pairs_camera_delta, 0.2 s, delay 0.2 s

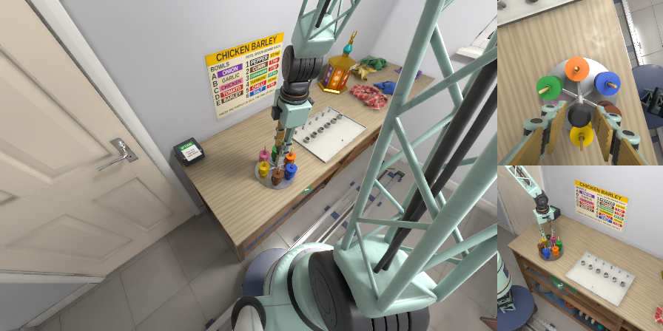R 141 -79 720, 0 58 82, 23 79 -56, 46. Base. Camera 736, 0 -58 -81

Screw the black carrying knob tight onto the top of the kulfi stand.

position x=+0 y=+0 z=+0 rotation rx=+0.0 ry=-22.2 rz=-31.3 | base forward=+0 left=+0 turn_left=+0.0
